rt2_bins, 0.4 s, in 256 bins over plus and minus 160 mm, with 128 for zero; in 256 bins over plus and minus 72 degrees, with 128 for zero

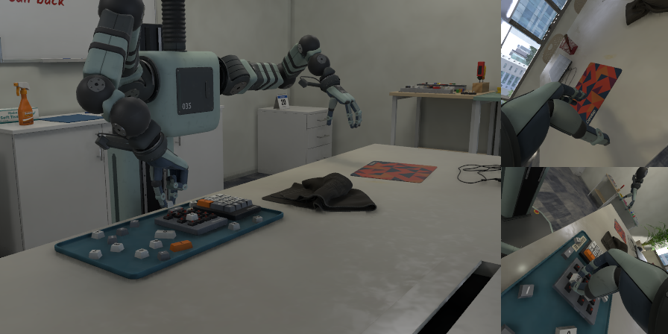R 405 -368 53, 0 0 -100, -4 100 0, 5, tips 13 26 105, 13 49 106, 5 37 55, -8 35 50. L 377 378 128, 1 0 -100, -100 8 -1, 77, tips 12 6 104, 17 -82 106, 4 -85 105, -11 -85 102. Base. Camera 1171 -1070 334, -61 77 -20, 78 62 -1

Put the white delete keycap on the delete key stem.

0 127 135 127 128 128 126 255 128 128 128 128 128 128 128 128 128 128 128 128 128 128 128 128 128 128 12 128 128 128 128 128 128 128 128 128 128 128 128 128 128 128
